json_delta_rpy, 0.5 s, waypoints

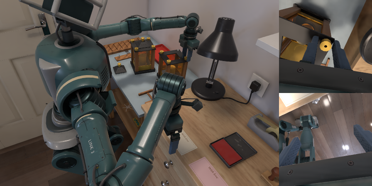R 269 -349 1033, 0 -1 -100, 0 -100 1, 110. L 610 153 961, 0 -1 -100, 18 -98 1, 30. Base. Camera 64 -730 1597, 22 71 -67, 95 -30 0

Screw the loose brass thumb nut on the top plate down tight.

{"right": {"position": {"x": -0.1, "y": -0.1, "z": 0.1}}, "left": {"position": {"x": -0.2, "y": -0.1, "z": -0.2}, "rotation": {"roll": 0.3, "pitch": 0.3, "yaw": 69.8}}}
